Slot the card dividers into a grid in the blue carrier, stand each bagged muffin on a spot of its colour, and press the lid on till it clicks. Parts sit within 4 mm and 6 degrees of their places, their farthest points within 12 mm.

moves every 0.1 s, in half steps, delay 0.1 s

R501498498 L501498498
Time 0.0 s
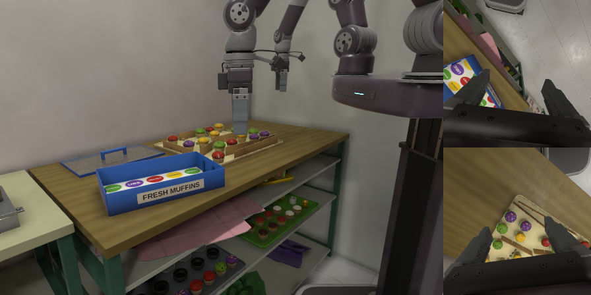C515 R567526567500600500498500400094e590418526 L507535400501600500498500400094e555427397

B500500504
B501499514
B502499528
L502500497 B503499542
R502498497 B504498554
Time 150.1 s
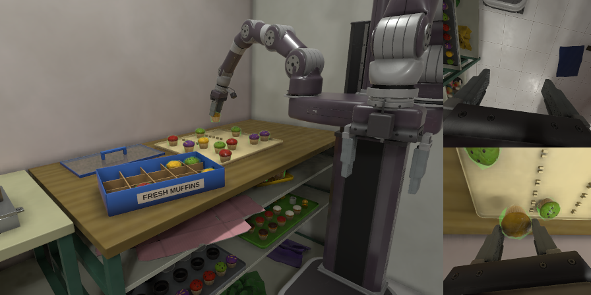C515 R489560607473595516450501414051e533462552 L564551358500600500571500430094e599442390

R476498354497500498500
R477498357495500497500
R478500355493500493500
R478500355492498490500
R478500355493498489500
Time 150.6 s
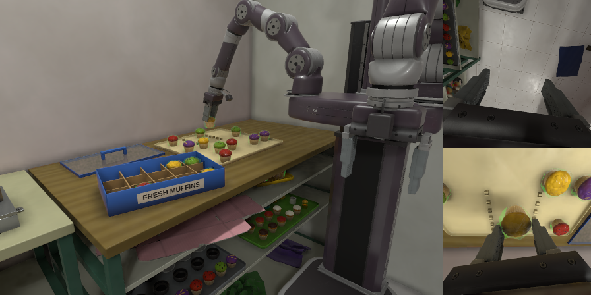C515 R482560570476596514449500414051e526449534 L564551358500600500571500430094e599442390

R479500358495500490500
R477498357496502491500
R477498357500502493500
R478500355503500495500
R479500358503500499500
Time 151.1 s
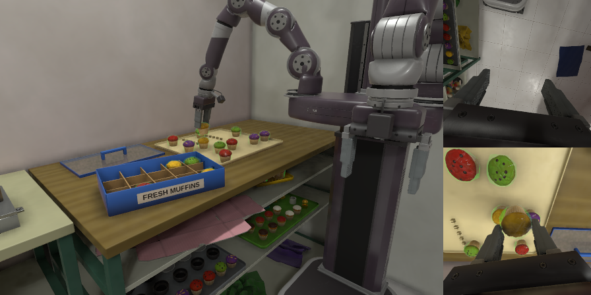C515 R476560533484598512449503414051e518445513 L564551358500600500571500430094e599442390

R478498360503500502500
R476498359503500507500
R475500356499498509500
R474500355495496511500
R474500358494496513500
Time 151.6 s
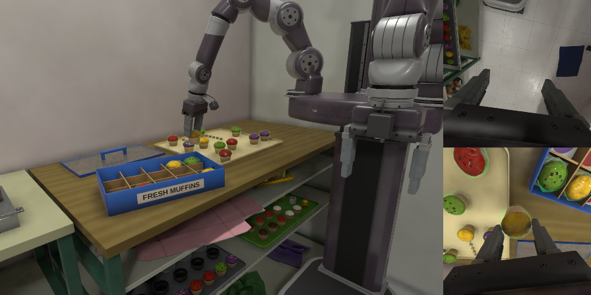C515 R469560496481597516449505414051e516446489 L564551358500600500571500430094e599442390

R474500358495498511500
R474498358500500507500
R475498361502500504500
R477500364
R479502373
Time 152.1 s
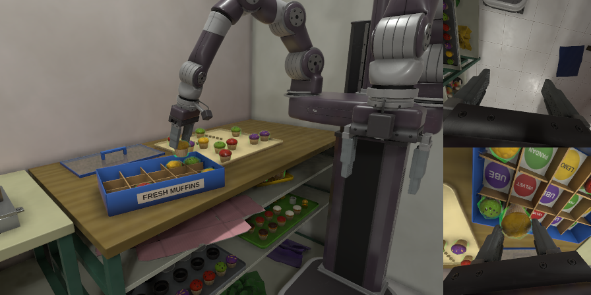C515 R461560460474595516450501414051e516452468 L564551358500600500571500430094e599442390

R482506391499500502500
R485510413
R489514437
R493514458
R497510477
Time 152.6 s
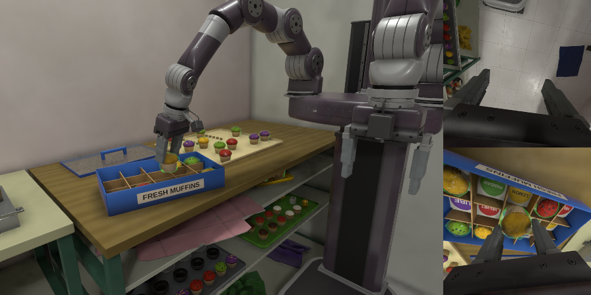C515 R457562433474595516449501414051e515463454 L564551357500600501571500430094e599442390

hold
hold
hold
hold
hold
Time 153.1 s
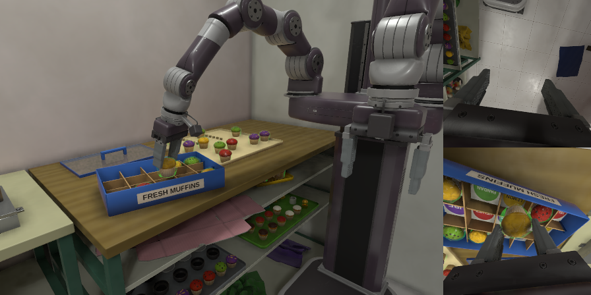C515 R456564430473595516450500414051e514465452 L564551357500600501571500430094e599442390

R501498503
hold
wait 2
R502512501
R501526503
R501536503
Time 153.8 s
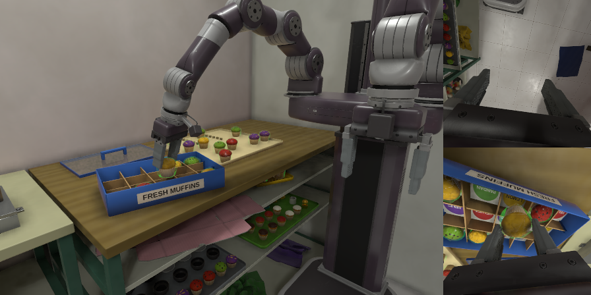C515 R456565431473595516450500414051e514466452 L564551357500600501571500430094e599442390

R502540504
R502536501
R502530501
R502522501
R503516502
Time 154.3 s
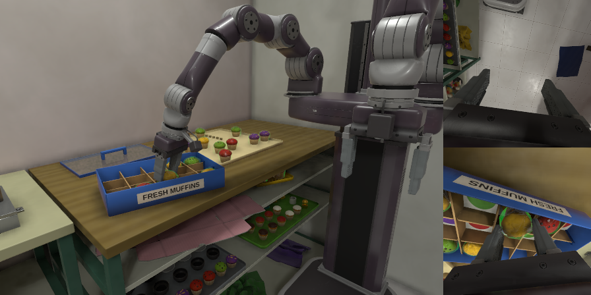C515 R456575431473595516450500414051e512473451 L564551357500600501571500430094e599442390

R502508501
hold
hold
R502498501500500500504
hold
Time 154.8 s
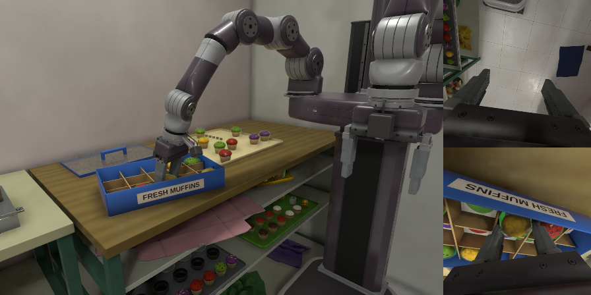C515 R456577431473595516450500414051e511474451 L564551357500600501571500430094e599442390

hold
hold
hold
R502476501
R503454502
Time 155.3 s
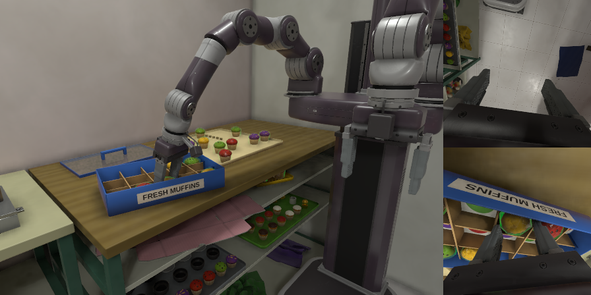C515 R456577431474595516450501414055e511475451 L564551357500600501571500430094e599442390

R512438514
R524438533498500499500
R544456567498500496500
R561480596497500493500e516432550 Le498504499
R574494613495500492500
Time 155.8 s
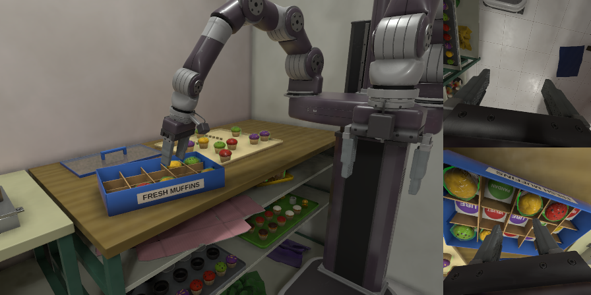C515 R462564441474596514450499413055e516460457 L564551357500600501571500430094e599442390

R578500618496500491500
R581502620499502486500
R583502621504504479500
R583502621502504473500
R582504618500504474500
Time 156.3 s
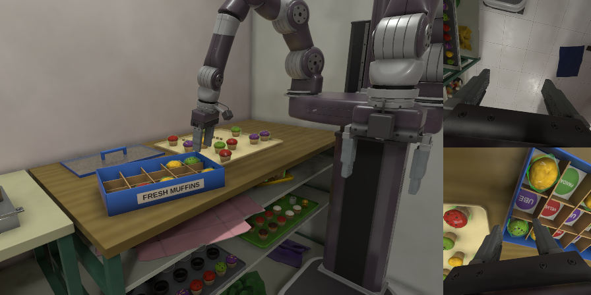C515 R482565471487598513449504414055e520447473 L564551358500600501571500430094e599442390

R582504618495502481500
R580502614491500488500
R565500593490500494500
R549500570490500496500
R539500559492500498500
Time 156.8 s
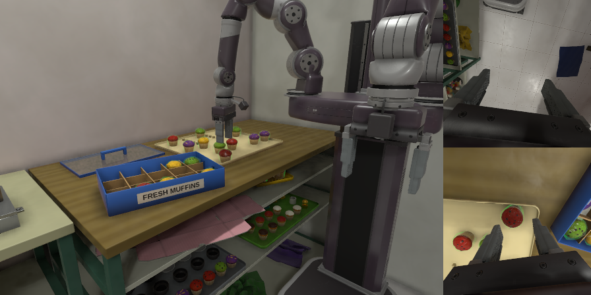C515 R501566498499600505449504414055e520442493 L564551358500600501571500430094e599442390

R540500562492500498500
R554498584e517496580
R568498607e550500591 Le503500502
R574498618
R574496620500500500500
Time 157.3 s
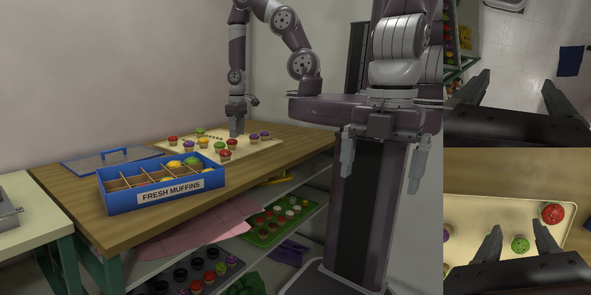C515 R515567520500600500450500414055e523441513 L564551358500600501571500430094e599442390

R572496619
R571496621500500500500
R571494625499500502500
R571492625498500503500
R568492619
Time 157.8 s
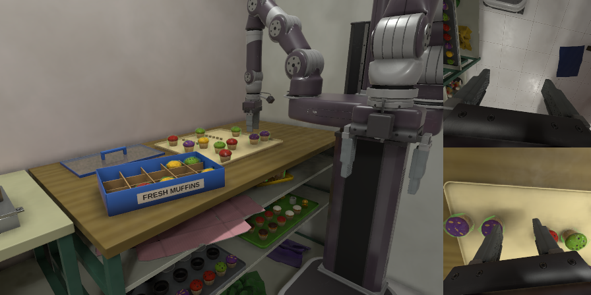C515 R535568550500600499450500413055e539442539 L564551358500600501571500430094e599442390

R571502607503500502500
R562504587
R548502574505500496500
R538502553
R528500538500500496500
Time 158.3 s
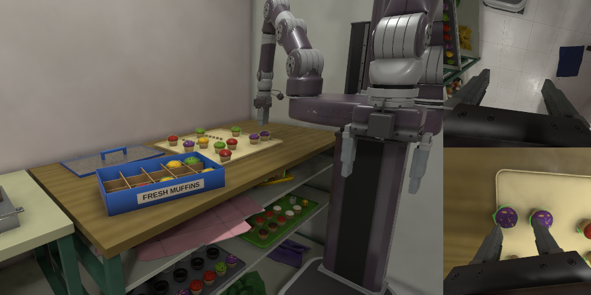C515 R550568574499600500450499413055e556445550 L564551358500600501571500430094e599442390

R515498521
hold
hold
hold
hold
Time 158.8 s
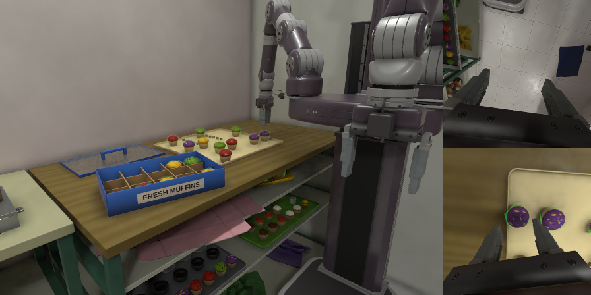C515 R552568578500600500450500413055e558447552 L564551358500600501571500430094e599442390

hold
R501500498
hold
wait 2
R502512497500500500504e498506515 Le496494495
R500528496
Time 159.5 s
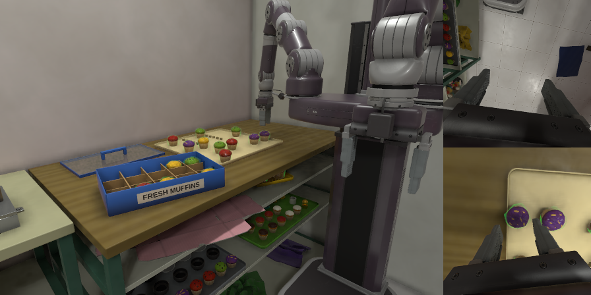C515 R552568578500600500450500413055e558447552 L564551358500600500571500430094e599442390

R500542496
R502546497
R501540498502500501500
R501532498
R501516498
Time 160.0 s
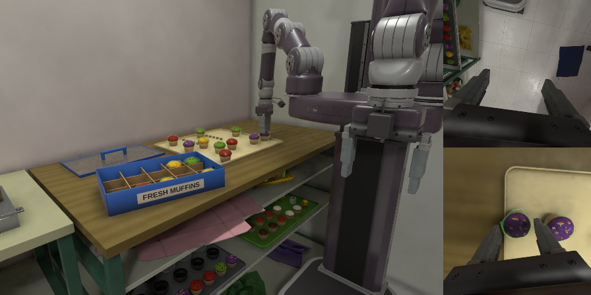C515 R552578577500600500450500413059e556454559 L564551358500600500571500430094e599442390

hold
hold
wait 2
R501498498500500500497
hold
R503498499500500500497
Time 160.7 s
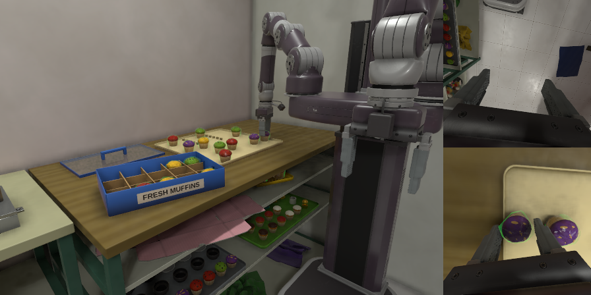C515 R552580577500600500450500413057e556456560 L564551358500600500571500430094e599442390

hold
R501498498500500500497
hold
hold
R501500498500500500497
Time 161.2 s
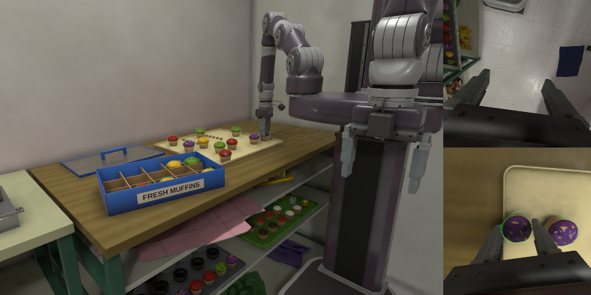C515 R552580577500600500450500413052e556456560 L564551358500600500571500430094e599442390

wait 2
R503478499
R502454501
R500428500
R496418491
R478428463500492500500
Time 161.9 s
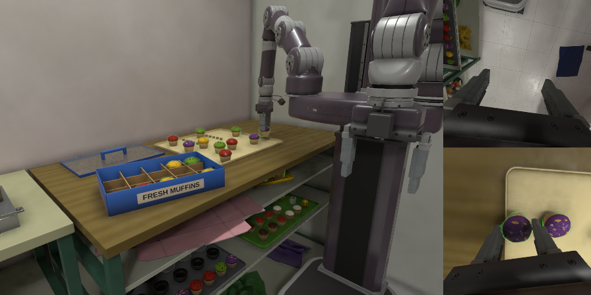C515 R552572577500600500450500413052e557449555 L564551358500600500571500430094e599442390

R458448430500482500500
R440472402499474502500
R431488387499470502500
R428498384498470499500
R428498381498468499500e436492428 Le498500499
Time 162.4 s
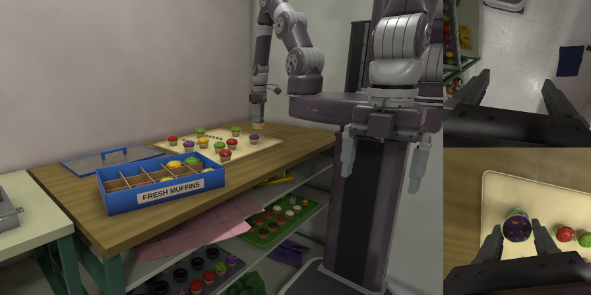C515 R540561559500600501465501406052e549437540 L564551358500600500571500430094e599442390

R426498380499468502500
R427498378499468502500
R429498379497470501500
R429500379497470501500
R428500381499470502500
